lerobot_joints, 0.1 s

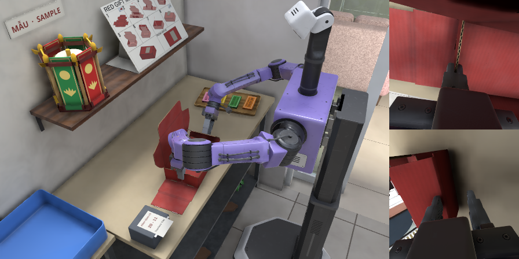R joints 58 50 102 96 -56 -61 43, 490 -91 865, -1 70 -71, 3 -71 -70, 45. L joints 106 43 48 104 -67 -67 76, 479 211 850, 1 0 -100, 4 -100 0, 2. Torso joints 775. Base. Camera -46 1104 1947, 35 -69 -63, -90 -42 -3
{"right_j1.pos": 57.6, "right_j2.pos": 50.4, "right_j3.pos": 102.3, "right_j4.pos": 96.4, "right_j5.pos": -56.1, "right_j6.pos": -60.8, "right_j7.pos": 42.9, "right_grip.pos": 48, "left_j1.pos": 105.8, "left_j2.pos": 43.2, "left_j3.pos": 48.3, "left_j4.pos": 104.0, "left_j5.pos": -67.4, "left_j6.pos": -67.4, "left_j7.pos": 76.1, "left_grip.pos": 3, "t1.pos": 775.2, "forward.pos": 0.0, "left.pos": 0.0, "turn_left.pos": 0.0}

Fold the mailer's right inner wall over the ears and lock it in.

{"right_j1.pos": 63.0, "right_j2.pos": 45.7, "right_j3.pos": 98.7, "right_j4.pos": 97.8, "right_j5.pos": -61.4, "right_j6.pos": -61.9, "right_j7.pos": 53.7, "right_grip.pos": 48, "left_j1.pos": 104.6, "left_j2.pos": 42.7, "left_j3.pos": 48.2, "left_j4.pos": 103.0, "left_j5.pos": -67.5, "left_j6.pos": -66.8, "left_j7.pos": 75.5, "left_grip.pos": 0, "t1.pos": 774.5, "forward.pos": 0.0, "left.pos": 0.0, "turn_left.pos": 0.0}
